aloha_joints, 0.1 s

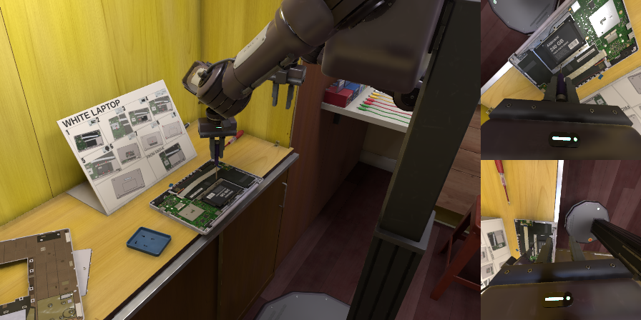R joints -21 5 -12 132 -1 -110 94, 322 -172 1047, 0 -1 -100, -99 -16 0, 32. L joints 42 0 -62 51 -70 -51 74, 459 -26 887, 0 0 -100, 70 71 0, 15. Torso joints 936. Base. Camera -99 800 1501, 42 -73 -54, -85 -52 5
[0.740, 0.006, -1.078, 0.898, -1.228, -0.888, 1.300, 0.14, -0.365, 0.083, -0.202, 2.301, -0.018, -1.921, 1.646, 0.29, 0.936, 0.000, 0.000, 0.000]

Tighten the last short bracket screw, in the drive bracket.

[0.740, 0.008, -1.081, 0.899, -1.224, -0.886, 1.295, 0.00, -0.365, 0.083, -0.202, 2.301, -0.018, -1.921, 1.646, 0.29, 0.936, 0.000, 0.000, 0.000]
